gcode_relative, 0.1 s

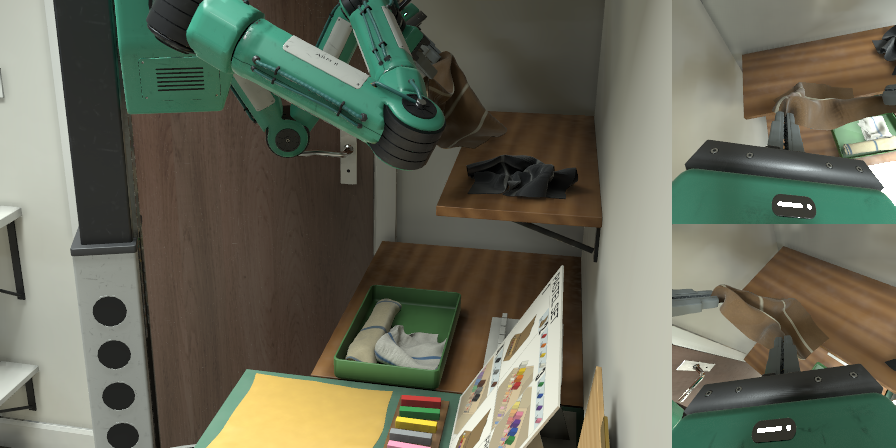R 530 -6 1281, 66 28 -69, 38 -92 -1, 2. L 581 148 1282, 68 -35 -65, -60 -77 -21, 3. Base. Camera 113 -1744 1629, 12 93 -35, 99 -13 -1

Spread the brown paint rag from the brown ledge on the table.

T1 G91 G1 X-4.2 Y1.2 Z-7.8 A-0.1 B-0.2 C-0.3 S3.0
T2 G91 G1 X-3.4 Y3.1 Z-7.8 A0.0 B0.0 C0.5 S3.1
